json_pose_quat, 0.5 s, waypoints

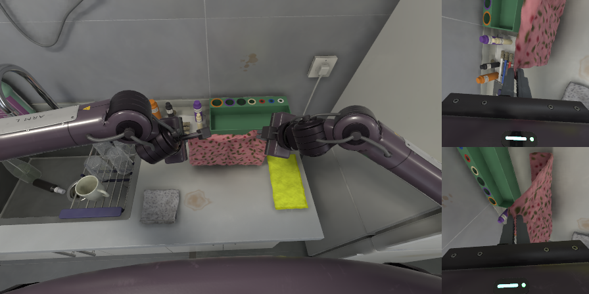R 504 -144 220, 61 29 -74, -80 22 -57, 4. L 502 88 220, 63 -10 -77, -78 -9 -62, 4. Base. Camera 127 -4 721, 56 -3 -83, -5 -100 0
{"right": {"position": [0.504, -0.144, 0.220], "rotation": [0.348, -0.618, 0.699, -0.098], "gripper": 0.004}, "left": {"position": [0.502, 0.088, 0.220], "rotation": [0.189, -0.683, 0.649, -0.279], "gripper": 0.004}, "base": [0.000, 0.000, 0.000]}

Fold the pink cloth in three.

{"right": {"position": [0.459, -0.144, 0.178], "rotation": [0.329, -0.626, 0.702, -0.086], "gripper": 0.005}, "left": {"position": [0.457, 0.088, 0.178], "rotation": [0.169, -0.689, 0.655, -0.262], "gripper": 0.006}}
